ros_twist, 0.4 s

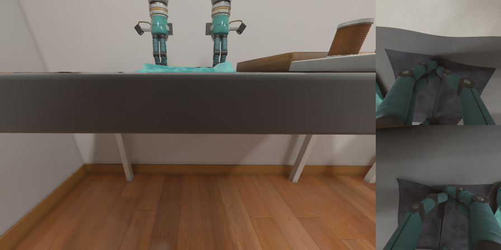R 685 -105 17, 0 0 -100, -100 2 0, 0, tips 0 9 140, 12 21 144, -12 22 145. L 691 94 17, -1 -1 -100, 100 -2 -1, 0, tips 0 4 146, 12 -10 147, -12 -9 147. Base. Head 0 23. Camera 175 0 1, 92 0 -39, 0 -100 0

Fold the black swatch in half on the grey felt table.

right_twist: {linear: {x: -0.001, y: 0.000, z: -0.005}, angular: {x: 0.00, y: 0.00, z: 0.00}}
right_gripper: {position: 0.000}
right_thumb: {thumb_x: 0.000, thumb_y: 0.000, thumb_z: 0.000}
right_index: {index_x: 0.000, index_y: -0.003, index_z: 0.000}
right_middle: {middle_x: 0.000, middle_y: -0.003, middle_z: -0.001}
left_twist: {linear: {x: 0.000, y: 0.000, z: 0.001}, angular: {x: 0.00, y: 0.00, z: 0.00}}
left_gripper: {position: 0.000}
left_thumb: {thumb_x: 0.000, thumb_y: 0.000, thumb_z: 0.000}
left_index: {index_x: 0.000, index_y: 0.000, index_z: 0.000}
left_middle: {middle_x: 0.000, middle_y: 0.000, middle_z: 0.000}
cmd_vel: {linear: {x: 0.000, y: 0.000}, angular: {z: 0.000}}
head: {pan: 0.00, tilt: 0.00}
